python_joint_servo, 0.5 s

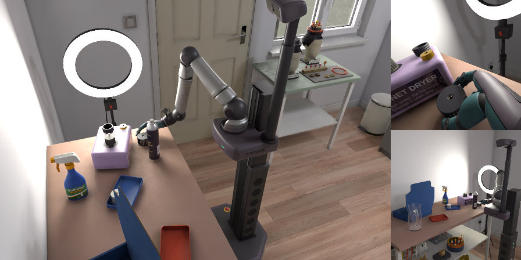R joints 60 56 8 117 132 54 -112, 477 -257 1032, 68 46 -56, 56 -83 0, 73, tips 16 3 125, 24 90 125, 6 91 125, -10 42 56, -22 42 51. Torso joints 873. Base. Camera 736 1144 2120, -30 -75 -59, -93 36 2
arm.servo_j([1.045, 0.984, 0.143, 2.043, 2.309, 0.937, -1.953])
arm.gripper.move(0.073)
arm.move_thumb(0.016, 0.003, 0.125)
arm.move_index(0.024, 0.090, 0.125)
arm.move_middle(0.006, 0.091, 0.125)
arm.move_ring(-0.010, 0.042, 0.056)
arm.move_little(-0.022, 0.042, 0.051)
torso.move(0.873)
base.move(0.000, 0.000, 0.000)

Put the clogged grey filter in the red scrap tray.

arm.servo_j([1.086, 0.761, 0.153, 2.084, 2.123, 0.842, -1.739])
arm.gripper.move(0.086)
arm.move_thumb(0.015, -0.004, 0.125)
arm.move_index(0.024, 0.098, 0.125)
arm.move_middle(0.006, 0.098, 0.125)
arm.move_ring(-0.010, 0.040, 0.063)
arm.move_little(-0.022, 0.041, 0.057)
